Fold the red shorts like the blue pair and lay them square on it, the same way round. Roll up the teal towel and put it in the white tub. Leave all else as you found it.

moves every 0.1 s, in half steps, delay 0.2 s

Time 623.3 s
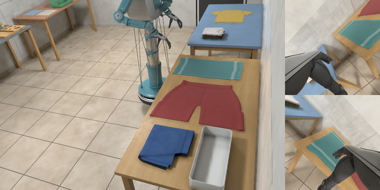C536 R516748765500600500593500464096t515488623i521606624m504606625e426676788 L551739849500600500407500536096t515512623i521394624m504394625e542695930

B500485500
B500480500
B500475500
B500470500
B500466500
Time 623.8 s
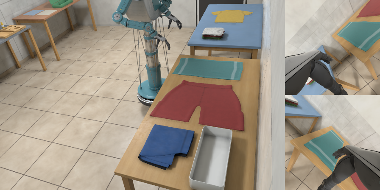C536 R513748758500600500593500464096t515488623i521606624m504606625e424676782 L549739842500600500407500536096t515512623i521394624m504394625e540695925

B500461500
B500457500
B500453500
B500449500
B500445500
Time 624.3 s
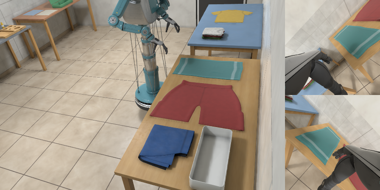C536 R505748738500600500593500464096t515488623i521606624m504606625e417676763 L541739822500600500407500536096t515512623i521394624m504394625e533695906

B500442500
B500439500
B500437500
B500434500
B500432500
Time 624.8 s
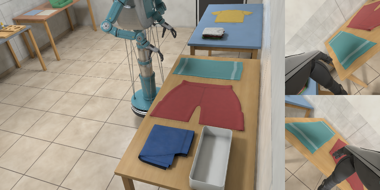C536 R495748711500600500593500464096t515488623i521606624m504606625e406676734 L531739796500600500407500536096t515512623i521394624m504394625e522695877

B500430500
B500429500
B500428500
B500428500
B500427501
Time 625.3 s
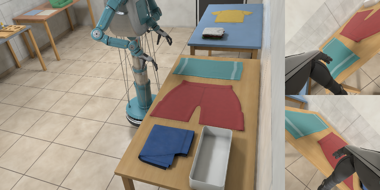C536 R481748676500600500593500464096t515488623i521606624m504606625e392676699 L517739760500600500407500536096t515512623i521394624m504394625e508695841

B500427501
B500428500
B500429500
B500430500
B500431500
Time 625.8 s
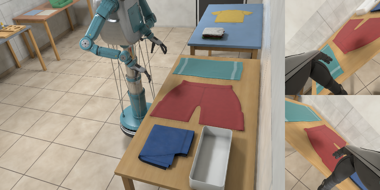C536 R466748634500600500593500464096t515488623i521606624m504606625e378676661 L501739718500600500407500536096t515512623i521394624m504394625e493695803

B500433500
B500436500
B500438500
B500441500
B500444500
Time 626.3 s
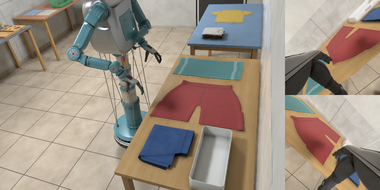C536 R452748599500600500593500464096t515488623i521606624m504606625e364676625 L488739683500600500407500536096t515512623i521394624m504394625e480695768

B500448500
B500452500
B500456500
B500460500
B500464500
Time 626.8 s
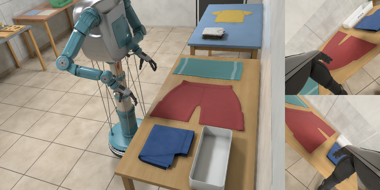C536 R442748572500600500593500464096t515488623i521606624m504606625e353676597 L477739656500600500407500536096t515512623i521394624m504394625e469695740

B500469500
B500474500
B500479500
B500484500
B500489500
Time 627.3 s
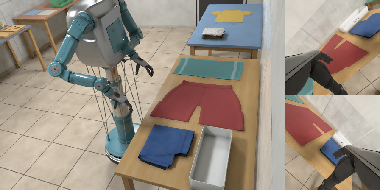C536 R436748556500600500593500464096t515488623i521606624m504606625e346676579 L471739640500600500407500536096t515512623i521394624m504394625e462695722

B500494500
hold
hold
R515500505t500502501i500498501m500498500 L516502509t500498501i500502501m500502500
R534500508t500507501i500493501m500492500 L536506516t500493501i500507501m500508500
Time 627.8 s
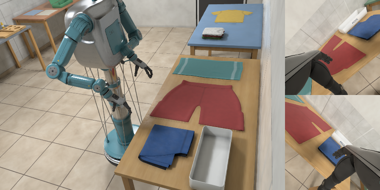C536 R434748551500600500593500464096t515488623i521606624m504606625e344676574 L469739636500600500407500536096t515512623i521394624m504394625e460695717

R555502512500500498500t500511501i500489501m500488500 L558508526500500498500t500489501i500511501m500512500
R568502518t500512501i500487500m500488500 L573510533t500488500i500513500m500512500
R575502520499500496500t500512500i500489500m500488500 L578512538499500496500t500488500i500511500m500512500
R577500522t500512500i500489500m500488500 L580512538t500488500i500511500m500512500e534478542
R575502520499500496500t500511500i500488500m500488500 L578510536498500498500t500487500i500512500m500512500e534476540
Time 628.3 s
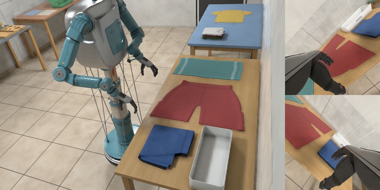C536 R446748554501600500593499464078t515500625i521592625m504594625e352683575 L483741641501600500407501536077t515500624i521408625m504406625e465693723

R575502519t500501500i500499500m500499500 L578510536498500498500t500498500i500501500m500501500e529478537
R575502520498500498500t500510500i500495500m500498500 L580512538499500496500t500490500i500505500m500502500e525478534
R577500520497500496500t500501500i500498500m500498500 L580512538t500499500i500502500m500502500e524478530
R575500520t500503500i500495500m500495500 L580512536500500498500t500496500i500505500m500505500e523478526
R575502520t500502500i500497500m500495500 L578512536498500498500t500499500i500503500m500505500e521478525
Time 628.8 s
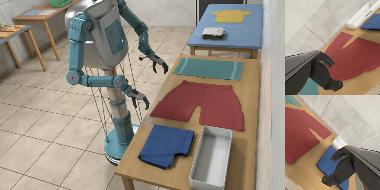C536 R467749560503600498593496464055t515512625i521582626m504584625e369692579 L504744651504600499407504536055t515487624i521418626m504416625e473688733

R575502520500500498500t501512498i500493499m500497499 L578510536497500496500t500489499i500507499m500503499e520478521
R575502520499500496500t500501500i500499500m500498500 L578510538t500499500i500501500m500502500
R575502520t500505499i500496499m500497499 L578512538499500496500t500493499i500505499m500504499
R577502520499500496500t499496500i500503500m500499500 L578512536t500504500i500498500m500501500
R577500520t500498500i500502500 L578512536i500498500
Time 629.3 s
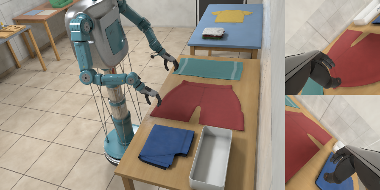C536 R485749564505600498593494464042t516520624i521575625m504578625e388697583 L523747659505600498407506536042t515480624i521425625m504422625e479682739

R573500519497500496500 L576510535499500496500
R560500515e554492506 L562508529
R541502513e539488493 L545506522
R521500504e521492490 L525502512
Re505498495
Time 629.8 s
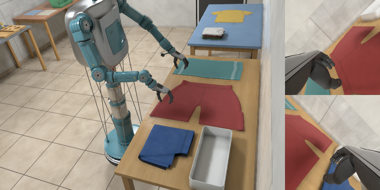C536 R504750569508600497593492465046t515516624i521578625m504577625e406696587 L543750668508600497407508536046t515483624i521423625m504423625e483678739

hold
hold
hold
hold
hold
hold
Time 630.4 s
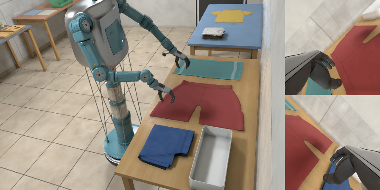C536 R507750569508600497593491465046t515516624i521578625m504577625e409695585 L546750670508600497407509536046t515483624i521423625m504423625e484677739

Re498510498 Le505504505
Re497516496 Le506508509
Re497518496 Le506510509
Re497518496 Le504510509
R500498500e497522496 Le504514509
Re499524494 L500498500e504516511
Re499526494 Le507518513
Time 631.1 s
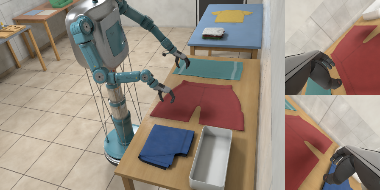C536 R507750569508600497593491465046t515516624i521578625m504577625e408698585 L546750670508600497407509536046t515483624i521423625m504423625e485679740

R502498500e499530494 Le507518513
Re501532494 Le508520513
Re500532492 Le508522513
Re500534492 Le508524513
Re503538493 Le508526513
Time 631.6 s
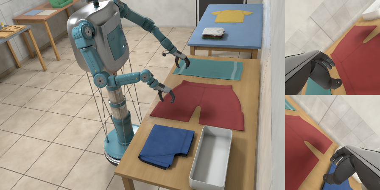C536 R507750569508600497593491465046t515516624i521578625m504577625e408706583 L546750670508600497407509536046t515484624i521423625m504423625e487684743

Re503540493 Le508526513
Re504540491 Le510526512
Re506540491 Le510528510
Re508540490 Le510528510
Re509540492 Le510528510
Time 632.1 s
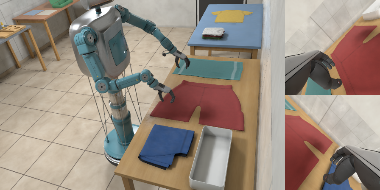C536 R507750569508600497593491465046t515516624i521578625m504577625e409716581 L546750670508600497407509536046t515484624i521423625m504423625e489691746

Re511538492 Le512528508
Re513538492 Le512528508
Re513538492 Le512528508
Re515538491 Le511528506
Re515536491 Le511528506
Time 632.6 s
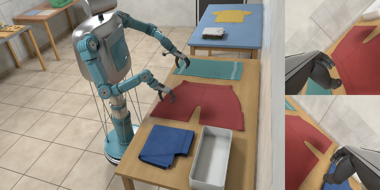C536 R507750569508600496593491464046t515516624i521578625m504577625e411726579 L546750670508600497407509536046t515484624i521423625m504423625e492699748

Re517536491 Le511528506
Re519536490 Le513526504
Re519536490 L500500500e513528504
Re521536490 Le513528504
Re522536490 Le515528503
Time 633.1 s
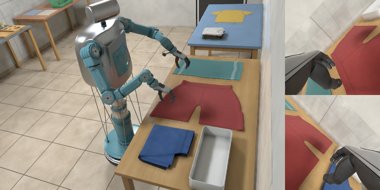C536 R507750569508600497593491465046t515516624i521578625m504577625e416736576 L546750670508600497407509536046t515484624i521423625m504423625e495706750

Re524536489 Le514528501
Re525534491 Le514530501
Re525534491 Le514528501
Re527532491 Le514528501
Re527532491 Le516528499
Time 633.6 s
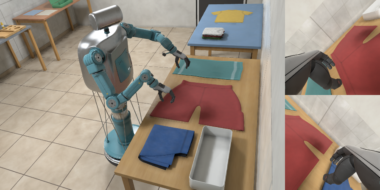C536 R507750569508600497593491464046t515516624i521578625m504577625e422745574 L546750670508600497407509536046t515484624i521423625m504423625e499714750

Re529530491 Le516528499
R500500500e527528491 L500502500e516526499
Re523524492 Le514522497
Re519520494 Le512518498
Re517516495 Le510516498
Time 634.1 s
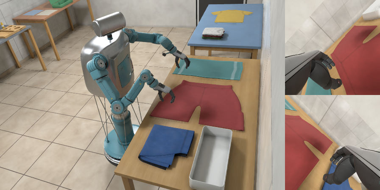C536 R507749569508600497593491465046t515516624i521578625m504577625e429753571 L546750670508600497407509536046t515484624i521423625m504423625e503721750

R500502500e515516495 Le508514499
Re513514495 Le508512499
R500502500e512512498 L500502500e506512499
R500502500e510508498 Le504510499
Re506506497 L500502498
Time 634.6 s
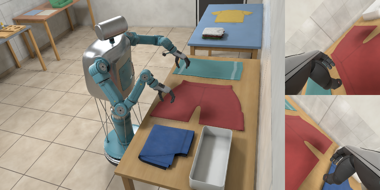C536 R507750569508600497593491465046t515516624i521578625m504577625e434758570 L546750670508600497407509536046t515484624i521423625m504423625e506725749

hold
hold
hold
B503500502
B513500508
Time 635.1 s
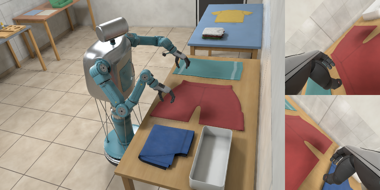C536 R507750569508600497593491465046t515516624i521578625m504577625e435759569 L546750670508600497407509536046t515484624i521423625m504423625e507726749

B527500517
B540500525
B550501531
B557502534
B559502536
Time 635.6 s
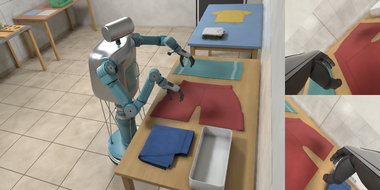C536 R525750571508600497595491470046t515516624i521578625m504577625e449759567 L558750673508600498405509530046t515484624i521423625m504423625e513727750

B558502536
B554502534
B546502529
B535501522
B522500514
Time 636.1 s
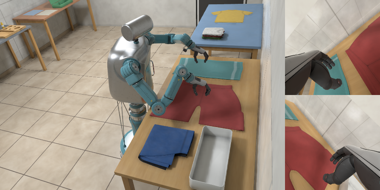C536 R564750578508600498598492482046t515516624i521578625m504577625e493759565 L584750683508600499402509519046t515484624i521423625m504423625e531727754

hold
hold
hold
hold
hold
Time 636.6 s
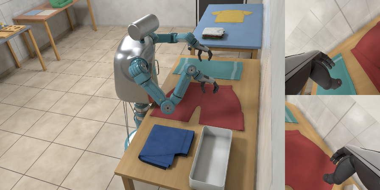C536 R577750582509600498599491487046t515516624i521578625m504577625e507759565 L592750688509600499401509514046t515484624i521423625m504423625e536726756

hold
hold
hold
hold
R510506488500502500500 L510506488500502500500
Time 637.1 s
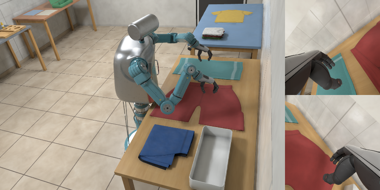C536 R577750582509600498599491487046t515516624i521578625m504577625e507759565 L592750688509600499401509514046t515484624i521423625m504423625e536727756

R523514471 L521514474
R538524454500504502500 L537524456500504502500
R548530442500506502500 L547528446500506502500
R553532435500508502500 L550532442500508502500
R553530435500508502500 L550532442500508502500
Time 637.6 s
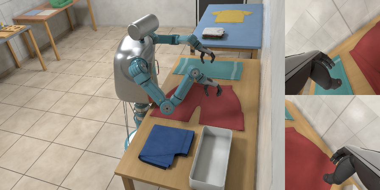C536 R583753575507600498598493484046t515516624i521578625m504577625e507758564 L598754681508600499402508516046t515484624i521423625m504423625e539728751

R551532435500508500500 L550532442500508502500
R551532435500508500500 L550532440500508500500
R553534435500508502500 L550532440500508500500
R553534437500510502500 L550534442500508502500
R553536437500510500500 L550536444500510502500
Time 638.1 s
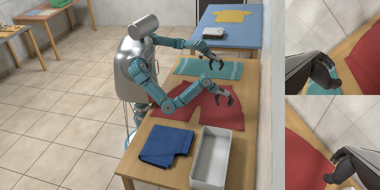C536 R596762557505600499597495477046t515516624i521578625m504577625e509754560 L611762665505600499403505524046t515484624i521423625m504423625e547732735

R552538439500512500500 L548540444500512502500
R548546444500514502500 L547546448498514502500
R548554452501514504500 L546554455498514502500
R540566464500510502500 L540566466
R532572476 L532572476
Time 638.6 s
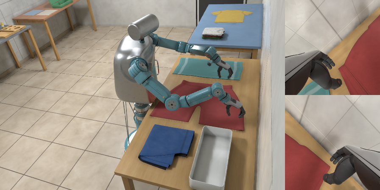C536 R608772543502600499595497468046t515516624i521578625m504577625e516747559 L622772652502600500405502532046t515484624i521423625m504423625e551731716

R522564486 L520566486
R513548493 L513548493
R506526499 L506526499
hold
hold
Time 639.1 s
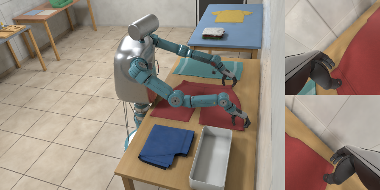C536 R615788536501600500593499464046t515516624i521578625m504577625e522742561 L629788646501600499407502536046t515484624i521423625m504423625e550733702

hold
R500502500 L500504500
R500506500 L500506500
R498508500 L498508502
R498510500 L498510502
R498510500 L498510502
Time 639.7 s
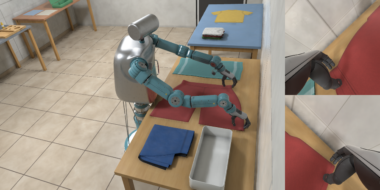C536 R616789536502600500593498464046t515516624i521578625m504577625e522742561 L629789646502600499407502535046t515484624i521423625m504423625e550733701

R498512500 L498510502
R500508500 L498508502
R500506500 L498508502
hold
L500506502t499502500
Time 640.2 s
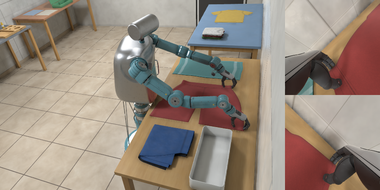C536 R615791536502600500593498464046t515516624i521578625m504577625e521743561 L629791647502600499407502536045t515483624i521423625m504423625e550734702

Lt499502501
Rt500499500 Lt499503501
hold
R500508500 L500508502
R500510500t499499501 L500512502
R498512500 Lt499504500
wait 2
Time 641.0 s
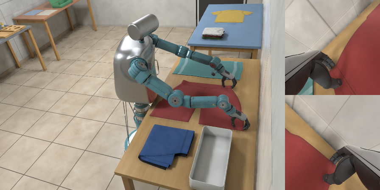C536 R615792536502600500593498464046t515516624i521578625m504577625e522742562 L629791647502600499407502536045t515483624i521423625m504423625e550734701

R496510499t500502500i500498500m500498500 L497510505t499499500i500502500m500502500
R494508501t500505500i500495500m500496500 L495508505t500496500i500505500m500504500
R492506501 L493506505
R492506501t500505500i500496500m500496500 L495506505t500497500i500504500m500504500
R494506501t500504500i500496500m500496500 L495508505t500497500i500504500m500504500e500500512
R494508501t500504500i500496500m500496500 L495508505i500504500m500504500
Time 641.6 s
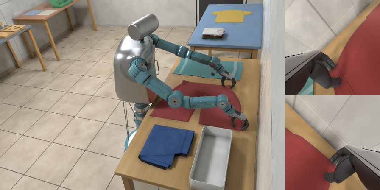C536 R614791537501600500593499464038t515521625i521573625m504574625e521744561 L628791647502600499407502536037t516479624i521427625m504426625e550735703

R494508501t500504500i500496500m500496500 L493506505t499498500i500504500m500504500
R492508501t500504500i500496500m500496500 L493506503t499498500i500504500m500504500
R492506501t500504500i500496500m500496500 L494508503t499498501i500505500m500504500
R492508501t500504500i500496500m500496500 L495506505i500505500m500504500
R494508501t500504500i500496500m500496500 L493506505t500498501i500505500m500504500
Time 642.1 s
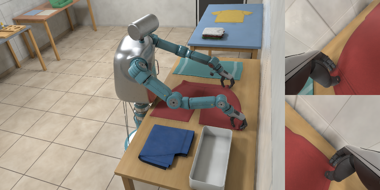C536 R613791537502600500593498464026t515526624i521568625m504568625e519746561 L627792648502600499407502536027t515474624i521432625m504432625e549735705

R494506501t500504500i500495500m500496500 L493508505t500497500i500505500m500504500
R492508501t500504500i500495500m500496500 L495508505t500497500i500506500m500504500
R492508501t500504500i500495500m500496500 L495508505t500498500i500506499m500505500
R492508501t499504500i500494500m500496500 L493508505t500498500i500506499m500505500
R494508503t499504500i500493499m500496500 Lt500498501i500506500m500505500
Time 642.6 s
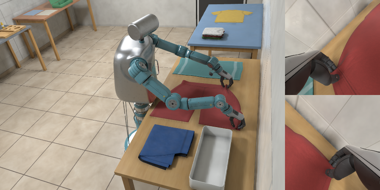C536 R611791538502600500593498464016t516531624i521563626m504563625e517747561 L625791648502600499407502536017t515469624i521437626m504437625e549736707

Rt499504500i500492499m500495500 L497506505502500502500t500498501m500505500
R496508501t499504500i500492499m500495500 Lt500498501i500506500m500505500
Rt499505500m500495500 L498508502t499496500i500507499m500505500
Rt499506500i500494500m500494500 Lt499495500i500508499m500506500
Rt499501499i500493499m500493499 Lt499494500i500504499m500506499
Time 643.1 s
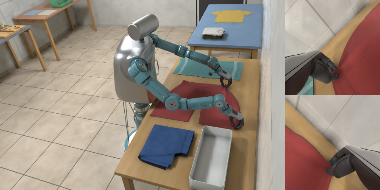C536 R611791538502600500593498464007t516535625i521556626m504558626e516748561 L624791648502600499407502536007t516465625i521443626m504443626e549736708

Rt500510497i499492498m500495498 Lt500498499i499503499m500507499
Rt501524491i498483493m500490495 Lt500489497i499510497m500506498
Rt503536484i497478489m501487493 Lt502475491i498518493m500510495
Rt503539482i497477488m501487493 Lt504463484i497525489m501513493
Lt504461481i496526487m501513492
